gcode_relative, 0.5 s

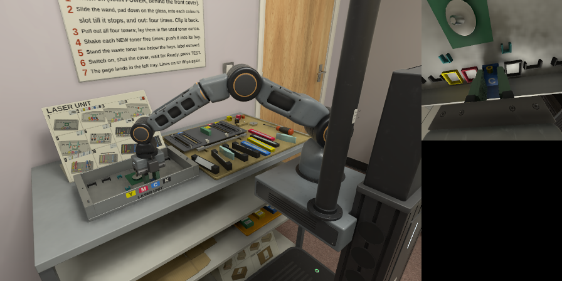R 383 488 40, 0 0 -100, 2 -100 0, 23. Base. Camera -320 710 495, 76 -51 -40, -57 -82 -4

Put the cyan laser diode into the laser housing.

G91 G1 X0.0 Y0.0 Z0.0 A-0.1 B-0.1 C0.0 S37.9
